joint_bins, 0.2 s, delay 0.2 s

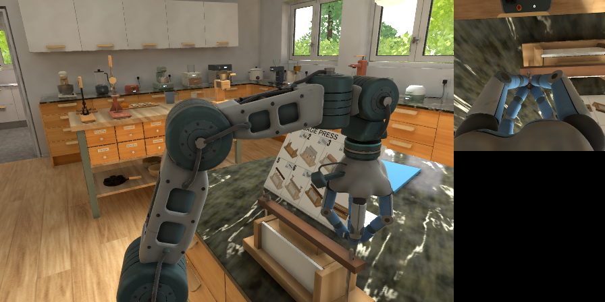R joints 69 40 12 78 -4 89 -55, 2 -517 209, 0 -2 -100, 65 -76 1, 13, tips 0 -15 157, 16 0 157, 0 17 157, -16 0 157. Torso joints 585. Base. Camera -320 -61 553, 83 -46 -32, -50 -87 -3

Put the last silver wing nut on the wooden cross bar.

128 128 128 128 130 128 126 0 128 128 128 128 128 128 128 128 128 128 128 128 128 128 128 128
